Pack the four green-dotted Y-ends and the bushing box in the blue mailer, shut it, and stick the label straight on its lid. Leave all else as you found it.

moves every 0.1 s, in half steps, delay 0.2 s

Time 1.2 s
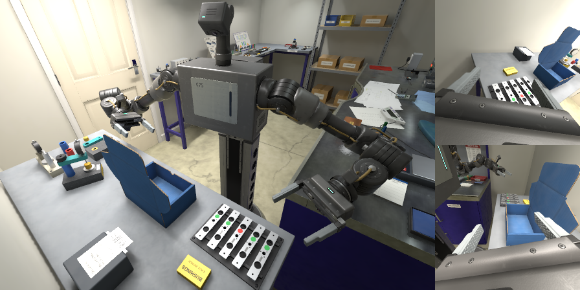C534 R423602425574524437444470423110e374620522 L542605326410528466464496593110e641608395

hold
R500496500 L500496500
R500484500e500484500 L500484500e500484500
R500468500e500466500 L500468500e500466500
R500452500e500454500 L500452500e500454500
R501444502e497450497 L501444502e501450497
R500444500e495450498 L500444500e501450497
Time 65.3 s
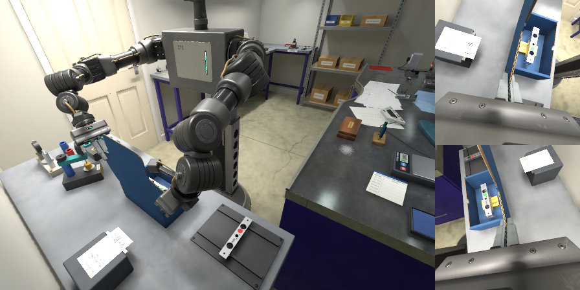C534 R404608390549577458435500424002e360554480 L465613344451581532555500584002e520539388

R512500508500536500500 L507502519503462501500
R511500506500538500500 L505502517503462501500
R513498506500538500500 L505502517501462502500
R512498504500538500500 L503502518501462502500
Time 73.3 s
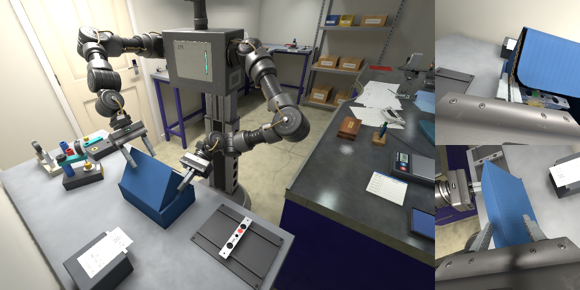C534 R438608387545582465435503424064e382526466 L466624369446533423418499557002e561583399

hold
R497502497
hold
hold
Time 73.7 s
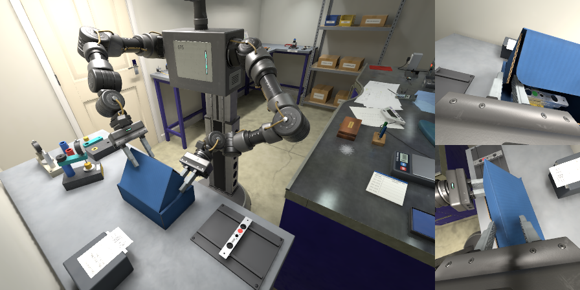C534 R438608386544582464435502424046e382526465 L466624369446533423418499557020e561583400

L501498504
L513492521
L528484538
L547474554502502499500
L557466557503506497500e563518535
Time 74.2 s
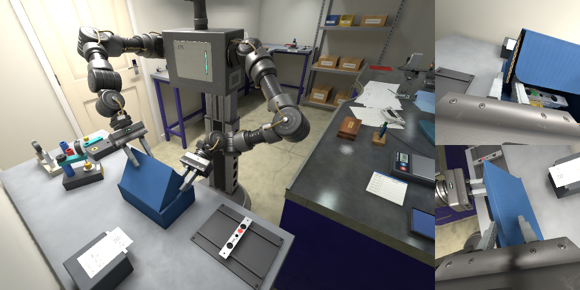C534 R438608386544582464435502424045e382526465 L467623370446533423418499557020e562583400

R501506504495500504500 L552466533505512491500e586464518
R506510509490500506500 L544470502508518486500
R506514510485500510500 L534474482511520485500
R509520512482500514500 L528486478512520482500
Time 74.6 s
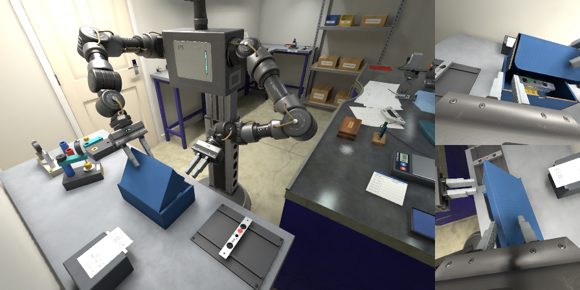C534 R438608387544582463435501424045e382526465 L477618380443536426421499561020e573584405

R510524515479500517500e504496499 L525492477514520482500
R511530517475500518500e507496497 L517496472515522479500
R511532517472500522500e510504494 L508496465517524478500
R510536515468500523500e512516491 L495500459518524476500
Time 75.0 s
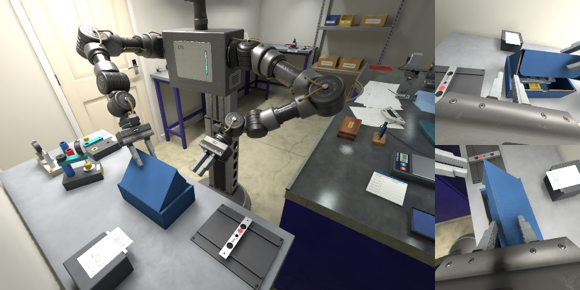C534 R440612389537580453435485425045e381526466 L482613377438547437430503571020e587558403

R510538513468500523500e509532490 L485502456518524476500
R507534512474500521500e502544493 L477502458518526476500
R506530509479500517500e502546493 L472504457516526476500
R502520506485500512500 L471504458516526476500
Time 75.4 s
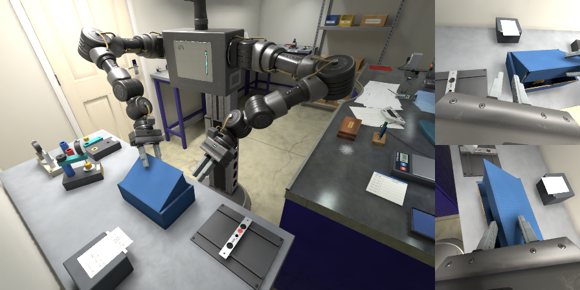C534 R442618392524573436439460431045e383528465 L482613369437563454443504582020e586545401

R501510502 L472504462515526477500
L476502466513522480500
L482502477509516486500
L488500485505508491500
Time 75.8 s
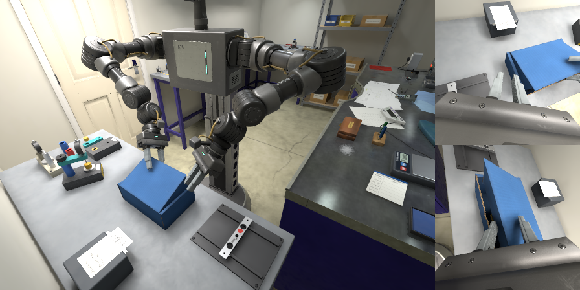C534 R443622394518567428444447437045e384534463 L477613360442577473460502592020e574538395

hold
hold
L500500500500500500500
hold
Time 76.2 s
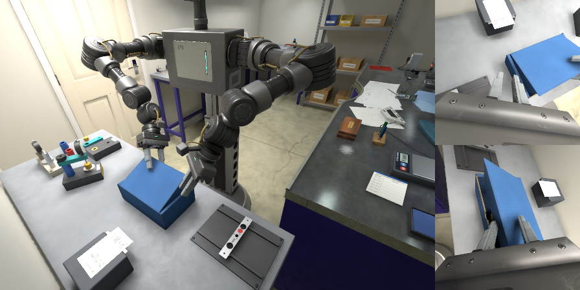C534 R443622394518567428444447437045e384534463 L474614357446582481467500594020e566535392

hold
R501500502510500492516
R504500505522500485500
R506502510530500478500
R511506513532498477500
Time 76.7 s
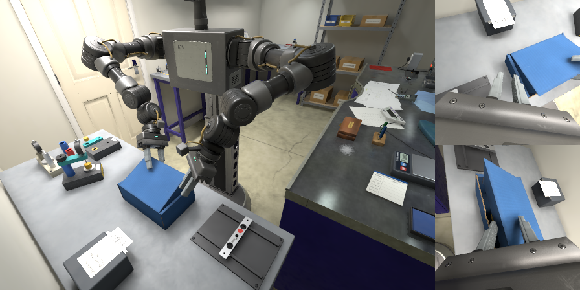C534 R443622394519568429443449435050e383534464 L474614357446582481467500594020e566535392

R510510515532498477500
R510514515534498476500
R507518512534500476500
R506520509534500476500
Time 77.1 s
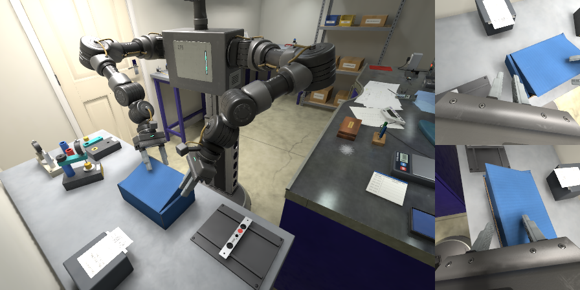C534 R444623396529577443438470428062e380534465 L474614357446582481467500594020e566535392

R504518505531498479500
R503514503527498481500
R501510502518500486500
R500508500512500491500
